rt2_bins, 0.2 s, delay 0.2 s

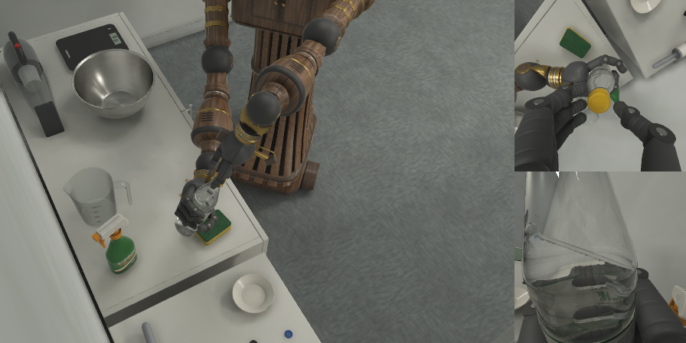R 897 -35 209, 96 11 26, -1 -92 39, 0, tips 0 -30 142, 23 -16 122, 0 -16 122, -23 -16 122. L 812 9 314, 26 -36 -90, 97 6 25, 36, tips 0 27 145, 23 -27 147, 0 -26 146, -23 -26 146. Camera 1575 248 1473, -57 -11 -82, -26 96 6

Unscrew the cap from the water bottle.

0 128 128 128 128 128 128 255 128 128 128 128 128 128 128 128 128 128 128 128 128 128 128 128 128 128 234 128 131 127 128 123 128 128 123 127 128 124 128
